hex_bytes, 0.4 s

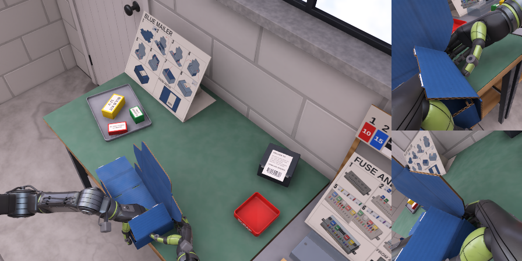R -106 1095 510, -82 28 50, 56 20 80, 84, tips 14 2 125, 21 101 125, 4 102 125, -13 100 121, -27 95 107. L -174 1140 498, 18 94 -30, -91 4 -42, 74, tips 15 -2 124, 21 -91 126, 4 -92 125, -13 -92 121, -27 -93 108. Base. Camera 2012, 0 77 64, 100 0 0

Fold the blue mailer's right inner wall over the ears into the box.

82280B7DF8438378A55118048198007FF7E58047FA7D27FC8008008008037E97FD8008008008008008003887F28067FD8067F27F4800800800800800800800800800800800800
